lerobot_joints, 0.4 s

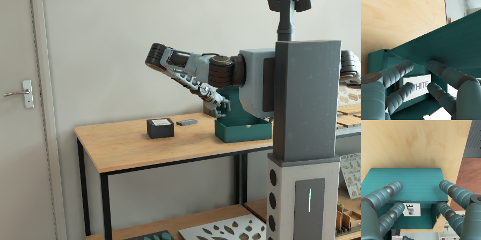R joints 64 51 -73 96 96 -69 -144, 484 -142 86, -1 47 -88, -100 -4 -1, 50, tips 19 -33 131, 19 33 131, -19 33 131, -19 -33 131. L joints 107 47 -132 107 -89 7 -19, 542 78 133, 46 -65 -61, 2 -68 74, 18, tips 18 17 131, 19 -18 131, -19 -18 131, -19 17 131. Torso joints 692. Base. Camera -1297 643 545, 96 -18 -23, -19 -98 -3
{"right_j1.pos": 63.6, "right_j2.pos": 51.2, "right_j3.pos": -73.4, "right_j4.pos": 96.0, "right_j5.pos": 95.7, "right_j6.pos": -69.4, "right_j7.pos": -144.3, "right_grip.pos": 45, "right_thumb_x.pos": 18.6, "right_thumb_y.pos": -32.9, "right_thumb_z.pos": 131.2, "right_index_x.pos": 18.6, "right_index_y.pos": 33.5, "right_index_z.pos": 131.0, "right_middle_x.pos": -18.6, "right_middle_y.pos": 33.3, "right_middle_z.pos": 130.8, "right_ring_x.pos": -18.6, "right_ring_y.pos": -33.1, "right_ring_z.pos": 130.9, "left_j1.pos": 107.0, "left_j2.pos": 46.6, "left_j3.pos": -131.5, "left_j4.pos": 107.2, "left_j5.pos": -88.8, "left_j6.pos": 6.7, "left_j7.pos": -19.4, "left_grip.pos": 16, "left_thumb_x.pos": 18.5, "left_thumb_y.pos": 16.7, "left_thumb_z.pos": 130.8, "left_index_x.pos": 18.6, "left_index_y.pos": -17.9, "left_index_z.pos": 131.1, "left_middle_x.pos": -18.6, "left_middle_y.pos": -17.6, "left_middle_z.pos": 130.8, "left_ring_x.pos": -18.6, "left_ring_y.pos": 17.5, "left_ring_z.pos": 131.1, "t1.pos": 691.7, "forward.pos": 0.0, "left.pos": 0.0, "turn_left.pos": 0.0}

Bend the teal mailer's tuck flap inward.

{"right_j1.pos": 63.1, "right_j2.pos": 50.4, "right_j3.pos": -74.5, "right_j4.pos": 95.7, "right_j5.pos": 93.8, "right_j6.pos": -68.7, "right_j7.pos": -143.3, "right_grip.pos": 45, "right_thumb_x.pos": 18.6, "right_thumb_y.pos": -33.1, "right_thumb_z.pos": 131.2, "right_index_x.pos": 18.6, "right_index_y.pos": 32.9, "right_index_z.pos": 131.7, "right_middle_x.pos": -18.6, "right_middle_y.pos": 33.6, "right_middle_z.pos": 133.2, "right_ring_x.pos": -18.6, "right_ring_y.pos": -29.5, "right_ring_z.pos": 131.4, "left_j1.pos": 100.1, "left_j2.pos": 38.8, "left_j3.pos": -121.1, "left_j4.pos": 97.0, "left_j5.pos": -83.9, "left_j6.pos": 12.2, "left_j7.pos": -22.3, "left_grip.pos": 18, "left_thumb_x.pos": 18.4, "left_thumb_y.pos": 18.0, "left_thumb_z.pos": 130.6, "left_index_x.pos": 18.6, "left_index_y.pos": -18.2, "left_index_z.pos": 131.2, "left_middle_x.pos": -18.6, "left_middle_y.pos": -18.2, "left_middle_z.pos": 130.9, "left_ring_x.pos": -18.6, "left_ring_y.pos": 17.9, "left_ring_z.pos": 130.8, "t1.pos": 690.0, "forward.pos": 0.1, "left.pos": 0.0, "turn_left.pos": 0.0}
